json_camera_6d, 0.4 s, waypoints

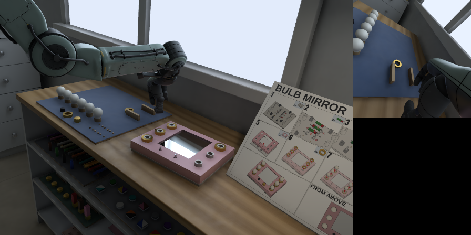R -78 -32 1070, -5 89 45, -29 -44 85, 27, tips 22 24 129, 22 88 131, 8 52 90, -14 48 80. Base. Camera 498, 9 -90 -43
{"arm": {"position": [-0.078, -0.032, 1.070], "rotation": [-0.955, 0.084, -0.284, -0.291, -0.442, 0.848], "gripper": 0.027, "thumb": [0.022, 0.024, 0.129], "index": [0.022, 0.088, 0.131], "middle": [0.008, 0.052, 0.090], "ring": [-0.014, 0.048, 0.080]}, "base": [0.000, 0.000, 0.000]}

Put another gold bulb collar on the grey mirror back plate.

{"arm": {"position": [-0.138, -0.057, 1.123], "rotation": [-0.731, 0.240, -0.638, -0.675, -0.386, 0.629], "gripper": 0.027, "thumb": [0.021, 0.024, 0.129], "index": [0.022, 0.088, 0.131], "middle": [0.008, 0.052, 0.090], "ring": [-0.014, 0.048, 0.079]}, "base": [0.000, 0.000, 0.000]}
